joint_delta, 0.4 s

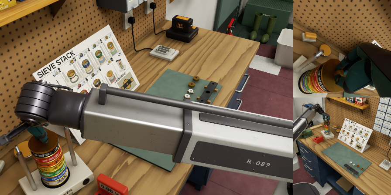R joints -31 99 166 -30 -77 42, 699 296 225, -3 -14 -99, 98 -21 0, 7, tips 15 36 121, 24 59 122, 6 57 122, -8 29 64, -17 32 56. Torso joints 700. Base. Camera 166 541 794, 46 -62 -64, -80 -60 0

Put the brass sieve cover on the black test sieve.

R500500500500500500515t500491500i499508501m500511500r500500503l500500502 B500500500
